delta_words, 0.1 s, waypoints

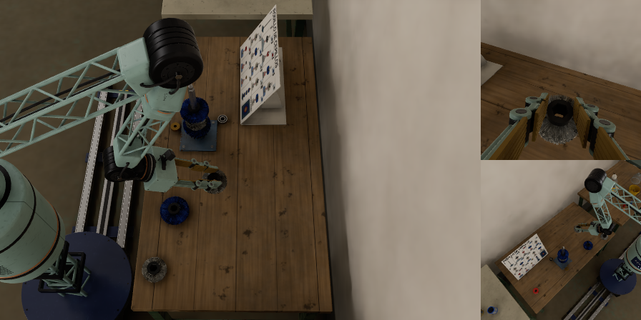R -114 1459 716, 77 61 17, 22 -1 -98, 44. Base. Camera 1712, -1 88 47, 100 1 0

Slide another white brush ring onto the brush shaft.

R right 3 up 33 away 44 ccw 5 close 10 B500500500
